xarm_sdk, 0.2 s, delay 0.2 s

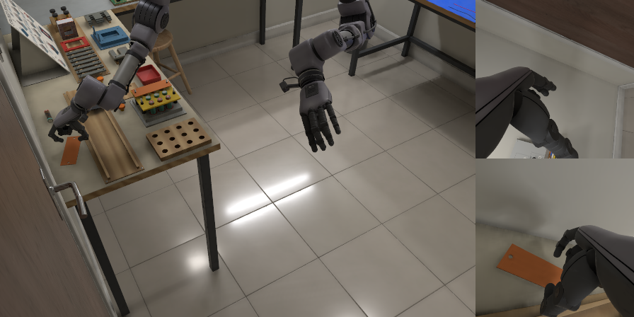R 455 -492 834, 1 -2 -100, 31 -95 2, 29, tips 15 16 109, 24 77 109, 5 44 74, -11 40 66, -27 38 59. L 480 332 1080, 34 53 -78, -92 2 -39, 96, tips 15 12 123, 26 -105 124, 5 -106 125, -16 -106 122, -40 -102 103. Base. Camera 1303 415 1778, -68 -25 -69, -33 94 -2
right.set_servo_cartesian([455.2, -492.2, 833.8, 178.7, -0.1, 18.1])
right.set_gripper_position(255)
right.move_thumb(15.4, 16.3, 108.6)
right.move_index(23.6, 76.7, 109.3)
right.move_middle(5.0, 43.6, 73.7)
right.move_ring(-11.3, 40.4, 65.8)
right.move_little(-27.1, 37.9, 59.3)
left.set_servo_cartesian([480.3, 332.3, 1079.6, -153.6, 29.6, -77.5])
left.set_gripper_position(850)
left.move_thumb(15.0, 12.0, 123.1)
left.move_index(25.9, -105.4, 124.4)
left.move_middle(5.0, -106.2, 125.3)
left.move_ring(-16.1, -106.3, 121.7)
left.move_little(-39.7, -102.0, 103.2)
base.move(0.0, 0.0, 0.0)

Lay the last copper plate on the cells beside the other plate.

right.set_servo_cartesian([463.4, -500.0, 808.6, 178.7, -0.1, 18.0])
right.set_gripper_position(262)
right.move_thumb(15.4, 15.6, 108.5)
right.move_index(23.5, 77.2, 109.3)
right.move_middle(5.0, 43.6, 74.0)
right.move_ring(-11.4, 40.5, 66.1)
right.move_little(-27.1, 38.0, 59.7)
base.move(-0.1, 0.2, 0.0)
